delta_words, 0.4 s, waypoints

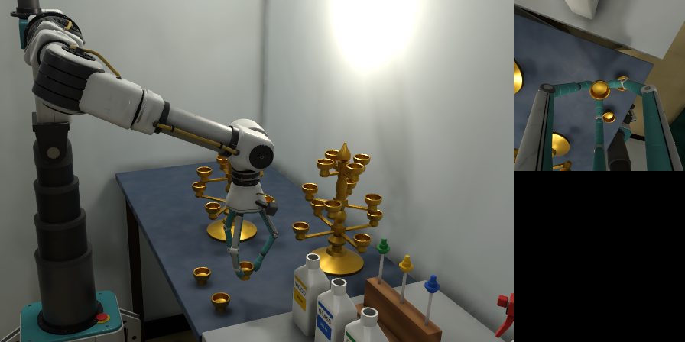R -13 634 1081, 0 100 0, -98 0 -19, 32, tips 0 -22 199, 20 12 199, -19 11 199. Base. Camera 719, 1 35 94, 100 -2 0

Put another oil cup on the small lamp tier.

R left 81 up 128 away 73 ccw 2 close 15t500509498i488492496m511493496 B500500500
